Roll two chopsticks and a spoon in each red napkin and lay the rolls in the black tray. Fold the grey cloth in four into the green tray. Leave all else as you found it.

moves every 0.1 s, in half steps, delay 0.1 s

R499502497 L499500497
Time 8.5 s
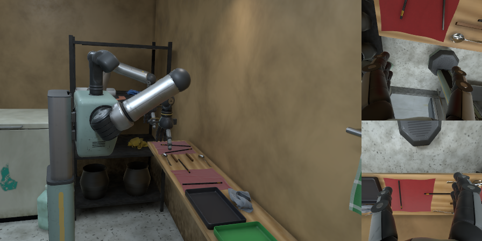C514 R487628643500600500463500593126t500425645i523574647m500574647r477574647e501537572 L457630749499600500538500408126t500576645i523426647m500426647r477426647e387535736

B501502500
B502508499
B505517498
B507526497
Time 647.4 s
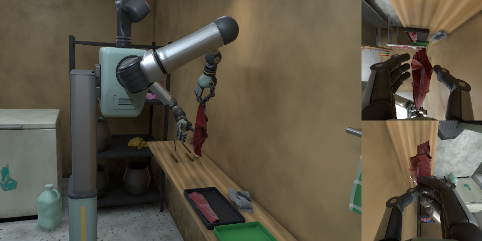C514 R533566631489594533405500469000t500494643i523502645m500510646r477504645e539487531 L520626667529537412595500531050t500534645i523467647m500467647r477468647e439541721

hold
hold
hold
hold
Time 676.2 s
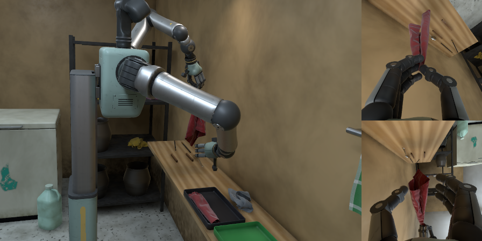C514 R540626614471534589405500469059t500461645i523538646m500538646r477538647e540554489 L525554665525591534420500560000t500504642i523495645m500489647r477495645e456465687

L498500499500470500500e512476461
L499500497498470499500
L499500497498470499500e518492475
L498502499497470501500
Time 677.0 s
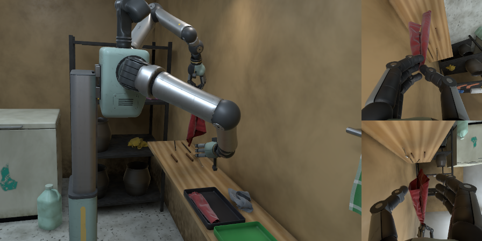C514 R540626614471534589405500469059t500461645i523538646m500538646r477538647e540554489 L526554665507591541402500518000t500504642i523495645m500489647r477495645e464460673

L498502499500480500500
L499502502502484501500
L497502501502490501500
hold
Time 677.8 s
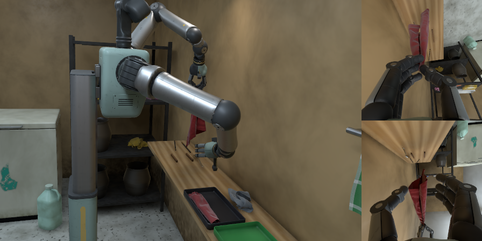C514 R540626614471534589405500469059t500461645i523538646m500538646r477538647e540554489 L526554665501591542400499503000t500504642i523495645m500489647r477495645e467460671

hold
L499502502
hold
hold
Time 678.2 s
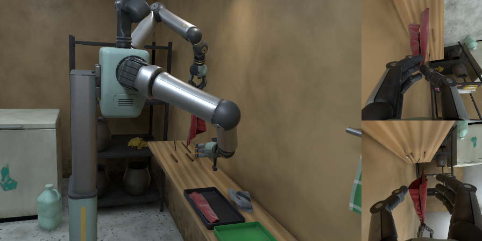C514 R540626614471534589405500469059t500461645i523538646m500538646r477538647e540554489 L526554665501591542400499504000t500504642i523495645m500489647r477495645e467461671

L496500500
hold
hold
hold
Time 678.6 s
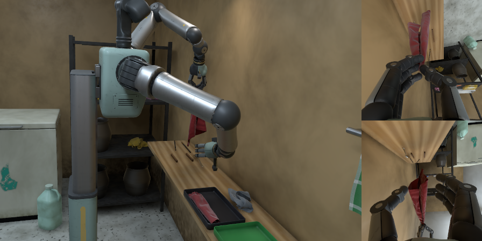C514 R540626614471534589405500469059t500461645i523538646m500538646r477538647e540554489 L526554665501591542400499504000t500504642i523495645m500489647r477495645e467461671

hold
hold
hold
hold
hold
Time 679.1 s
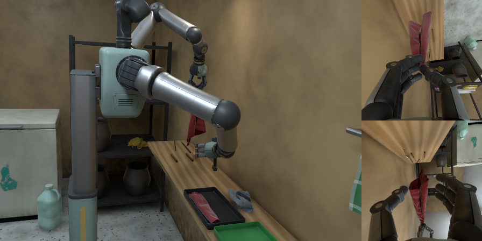C514 R540626614471534589405500469059t500461645i523538646m500538646r477538647e540554489 L526554665501591542400499504000t500504642i523495645m500489647r477495645e467461671

hold
hold
hold
hold
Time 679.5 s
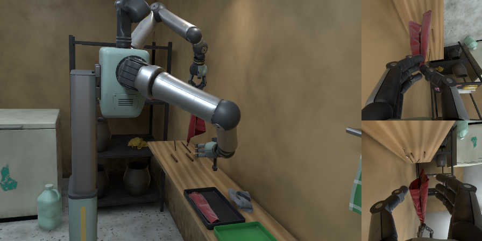C514 R540626614471534589405500469059t500461645i523538646m500538646r477538647e540554489 L526554665501591542400499504000t500504642i523495645m500489647r477495645e467461671

hold
hold
hold
hold
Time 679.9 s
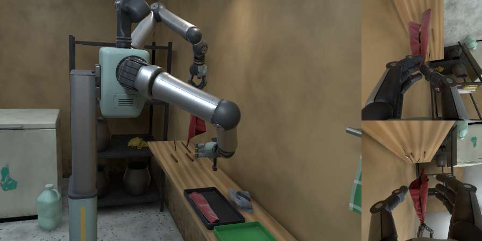C514 R540626614471534589405500469059t500461645i523538646m500538646r477538647e540554489 L526554665501591542400499504000t500504642i523495645m500489647r477495645e467461671

hold
hold
hold
hold
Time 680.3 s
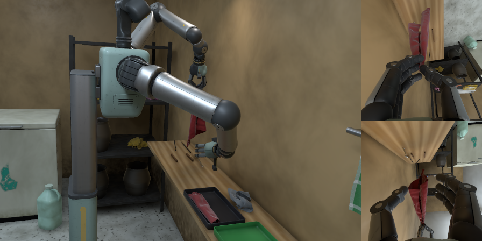C514 R540626614471534589405500469059t500461645i523538646m500538646r477538647e540554489 L526554665501591542400499504000t500504642i523495645m500489647r477495645e467461671

hold
hold
hold
hold
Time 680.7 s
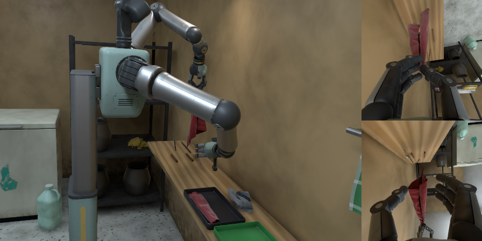C514 R540626614471534589405500469059t500461645i523538646m500538646r477538647e540554489 L526554665501591542400499504000t500504642i523495645m500489647r477495645e467461671

hold
hold
hold
hold
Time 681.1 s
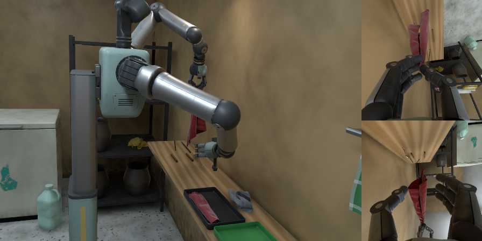C514 R540626614471534589405500469059t500461645i523538646m500538646r477538647e540554489 L526554665501591542400499504000t500504642i523495645m500489647r477495645e467461671

hold
hold
hold
hold
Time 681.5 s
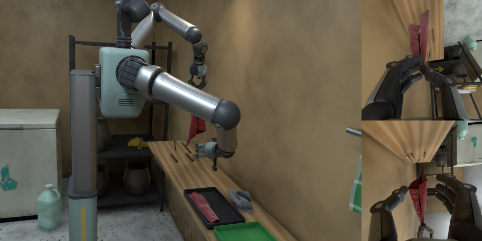C514 R540626614471534589405500469059t500461645i523538646m500538646r477538647e540554489 L526554665501591542400499504000t500504642i523495645m500489647r477495645e467461671

hold
hold
hold
hold
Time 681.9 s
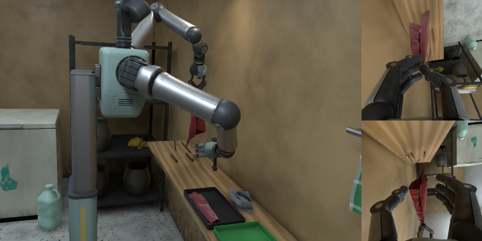C514 R540626614471534589405500469059t500461645i523538646m500538646r477538647e540554489 L526554665501591542400499504000t500504642i523495645m500489647r477495645e467461671

hold
hold
hold
hold
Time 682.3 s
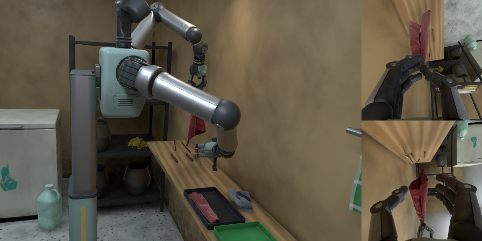C514 R540626614471534589405500469059t500461645i523538646m500538646r477538647e540554489 L526554665501591542400499504000t500504642i523495645m500489647r477495645e467461671

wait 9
R498500504505498494500t500501500i500499500m500499500r500499500
R498498510511494490500
R498498513515494487500t500504500i500498500m500498500r500498500
R498498514518494486500t500501500i500499500m500499500r500499500
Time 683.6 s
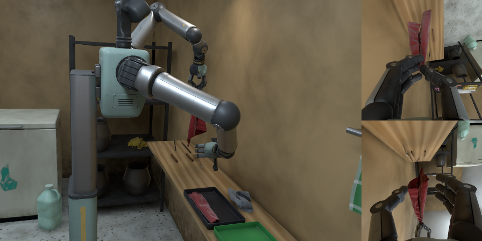C514 R540626615470531590406506467058t500461645i523537646m500537647r477537647e540556491 L526554665501591542400499504000t500504642i523495645m500489647r477495645e467460671

R497498516518494484500t500502500i500499500m500499500r500499500
R496498518519494483500t500506500i500497500m500497500r500497500
R499498517522494482500t500501500i500499500m500499500r500499500
R496498518523494480500t500504500i500497500m500497500r500497500
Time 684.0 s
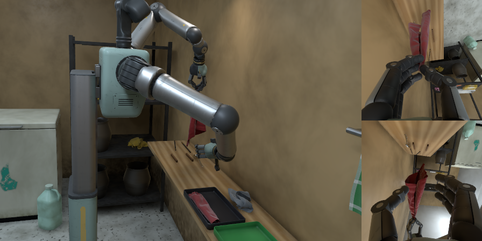C514 R540625619469521593409523464053t500465645i523535646m500535647r477535647e540561494 L526554665501591542400499504000t500504642i523495645m500489647r477495645e467460671

R497496521524496478500t500499500i500499500m500499500r500499500
R497496521525498479500t500499500i500499500m500498500r500498500
R497498521525500479500t500499500i500499500m500499500r500499500
R498498523526500477500t500501500i500498500m500498500r500498500
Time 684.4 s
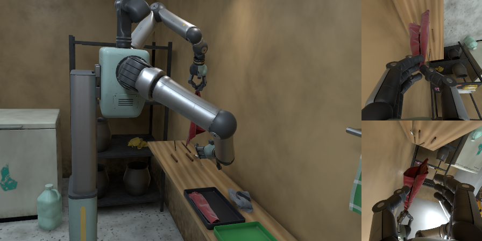C514 R540624623469509595416544468051t500465645i523534647m500534647r477534647e539567498 L526554665501591542400499504000t500504642i523495645m500489647r477495645e467460671

R498496523527500475500t500503500
R498496523527502475500t500501500
R497496525527504475500t500502500i500499500m500499500r500499500
R497496525528506473500i500498500m500498500r500498500
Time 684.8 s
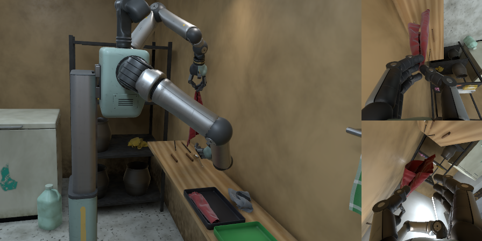C514 R540622628469497595424561478049t500466645i523533647m500533647r477533647e537572503 L526554665501591542400499504000t500504642i523495645m500489647r477495645e467460671

R495496524528508473500t500503500
R496498522527510475500t500501500
R497496525527510475500t500503500i500499500m500499500r500499500
R497496525527512475500t500501500i500498500m500498500r500498500
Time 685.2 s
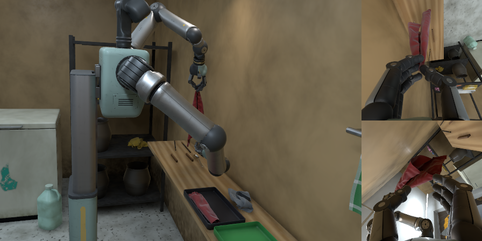C514 R539621633472483595438578496046t500468645i523531647m500531647r477531647e533581510 L526554665501591542400499504000t500504642i523495645m500489647r477495645e467460671

R497496525525514476500t500503500
R496498522524514478500t500501500
R497496521524514478500i500499500m500499500r500499500
R494498522521514479500t500501500i500498500m500498500r500498500
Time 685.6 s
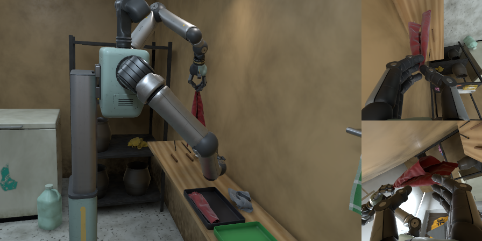C514 R539619639477469592454587517042t500470645i523530647m500529647r477530647e528589518 L526554665501591542400499504000t500504642i523495645m500489647r477495645e467460671

R497496521520516481500
R500496520520516481500t500502500
R497498521517516482500t500503500i500499500m500499500r500499500
R496498518517516484500t500502500i500498500m500498500r500498500
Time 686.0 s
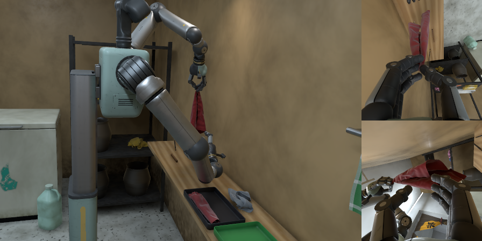C514 R539618644481458589471589535040t500470645i523528647m500528647r477528647e520596527 L526554665501591542400499504000t500504642i523495645m500489647r477495645e467461671

R497498516516516485500t500503500
R497498516513516486500t500501500
R496498514512514488500i500499500m500499500r500499500
R498498510509512491500
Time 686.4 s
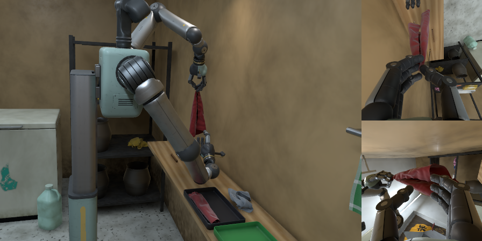C514 R539617648487450585488586549035t500473645i523526647m500526647r477526647e511601538 L526554666501591542400499504000t500504642i523495645m500489647r477495645e467460671

R497498505504506495500
R499500502503502499500
hold
hold
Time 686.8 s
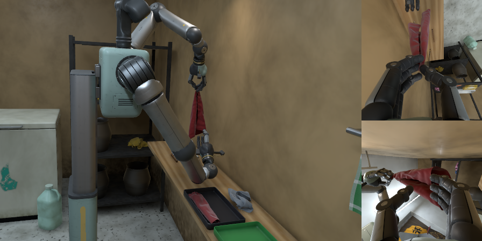C514 R539617649488447584493585552035t500473645i523526647m500526647r477526647e510602540 L526554666501591542400499504000t500504642i523495645m500489647r477495645e467461671

R498500514
R496500531
R495502539
R494502541
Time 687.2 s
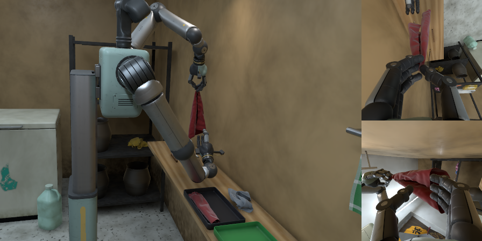C514 R539617652488447584492585553035t500473645i523526647m500526647r477526647e508602544 L526554665501591542400499504000t500504642i523495645m500489647r477495645e467461671

R491502538
R489500532
R491500529
R492500527
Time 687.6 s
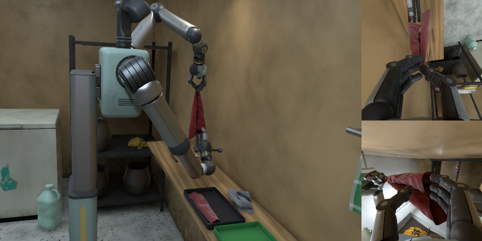C514 R537617661489447584492585553035t500473645i523526647m500526647r477526647e504601554 L526554666501591542400499504000t500504642i523495645m500489647r477495645e467461671

R492500523
R493500519
R496500509
hold
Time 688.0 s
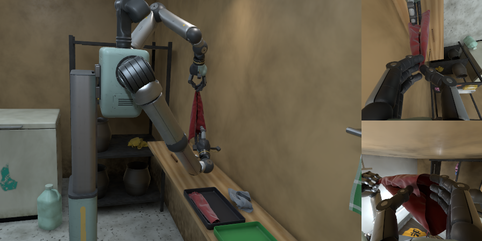C514 R535617667489447584492585553035t500473645i523526647m500526647r477526647e502599560 L526554666501591542400499504000t500504642i523495645m500489647r477495645e467460671

hold
hold
hold
hold
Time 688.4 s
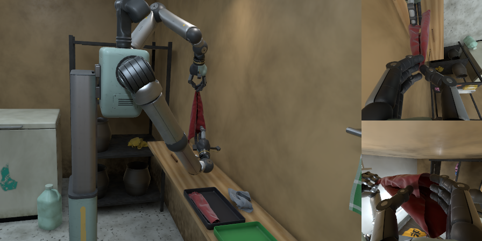C514 R535617667489447584492585553035t500473645i523526647m500526647r477526647e502599560 L526554666501591542400499504000t500504642i523495645m500489647r477495645e467461671

hold
hold
hold
hold
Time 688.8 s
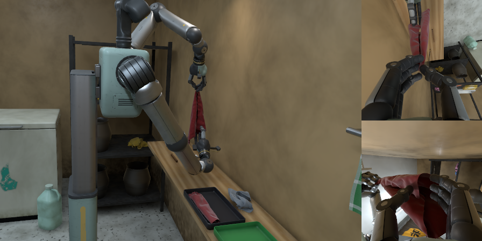C514 R535617667489447584492585553035t500473645i523526647m500526647r477526647e502599560 L526554666501591542400499504000t500504642i523495645m500489647r477495645e467461671

hold
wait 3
Rt500502500i500499500m500499500r500499500
R499498497
R499496497t500506498i500497499m500497499r500497499
